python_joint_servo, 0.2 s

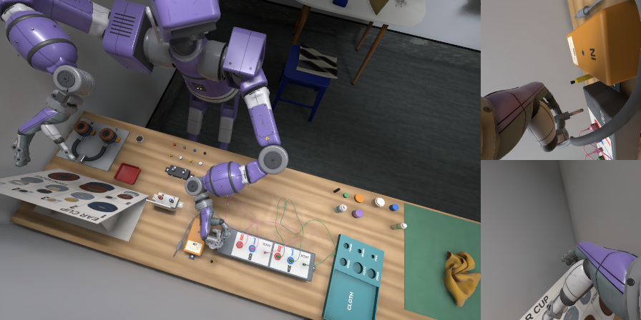R joints 4 133 32 135 -129 70 -13, 529 -230 388, 73 27 -63, 44 -89 12, 96, tips 15 -12 123, 21 106 124, 4 106 125, -13 107 122. L joints 93 38 -100 99 -8 -100 36, 583 285 119, 23 93 -28, -97 21 -8, 2, tips 18 -34 106, 18 -57 108, 7 -45 63, -10 -44 55. Torso joints 431. Base. Camera 615 303 961, -38 -6 -92, -27 96 5
right.servo_j([0.071, 2.326, 0.551, 2.358, -2.250, 1.220, -0.221])
right.gripper.move(0.096)
right.move_thumb(0.015, -0.012, 0.123)
right.move_index(0.021, 0.106, 0.124)
right.move_middle(0.004, 0.106, 0.125)
right.move_ring(-0.013, 0.107, 0.122)
left.servo_j([1.626, 0.668, -1.746, 1.728, -0.136, -1.754, 0.633])
left.gripper.move(0.002)
left.move_thumb(0.018, -0.034, 0.106)
left.move_index(0.018, -0.057, 0.108)
left.move_middle(0.007, -0.045, 0.063)
left.move_ring(-0.010, -0.044, 0.055)
torso.move(0.431)
base.move(0.000, 0.000, 0.000)

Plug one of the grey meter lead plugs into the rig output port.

left.servo_j([1.595, 0.653, -1.755, 1.693, -0.164, -1.745, 0.659])
left.gripper.move(0.000)
left.move_thumb(0.019, -0.045, 0.101)
left.move_index(0.020, -0.047, 0.102)
left.move_middle(0.007, -0.044, 0.063)
